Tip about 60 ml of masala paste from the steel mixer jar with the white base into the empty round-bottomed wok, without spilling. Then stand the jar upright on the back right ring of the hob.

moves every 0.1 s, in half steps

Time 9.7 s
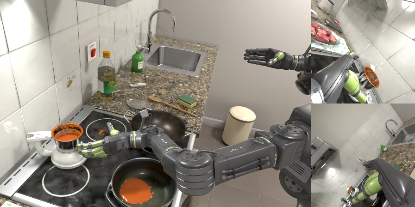C531 R609579482409508459459499591096t515488623i521606624m504606625r487607622l472604602e701620527 L459645425415516550551500586096t515532611i520372609m504372609r487374608l470383593e537613359

Lt500506494r501491495l500490490
L498500500t501499501i501506505m500505505r500505505l501505505
L470518504500492500500t500489509i500512510m500512510r500512510l501505505
L442536508500484500500t500488510i500512510m500513510r500513509l501505505
L432548518500488500500i500501501m500501500r500505503l500499499e470512582
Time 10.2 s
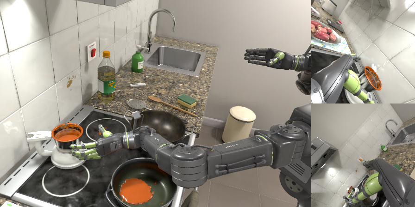C531 R609579482409508459459499591096t515488623i521606624m504606625r487607622l472604602e701620527 L452649426412516546546500589096t515526616i521381617m504380618r487381614l472386595e534614366

L434548528t500487505i500507502m500503500r500503502l500501501
L437536532t500502498i500503502m500504503
R505498497 L445530528t500503497m500504503
L454518524t500502499m500502502
L461510520t500488505i500507503m500504501
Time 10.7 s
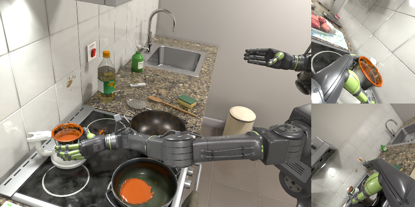C531 R609579482409508459459499591096t515488623i521606624m504606625r487607622l472604602e701620527 L434660434411515544545500590096t515522618i521385619m504384620r487384616l472387596e530619385

L474502512t500500501i500501500m500501501
L485498507t500502499
L495496505i500497499
L500496502i500498499
hold
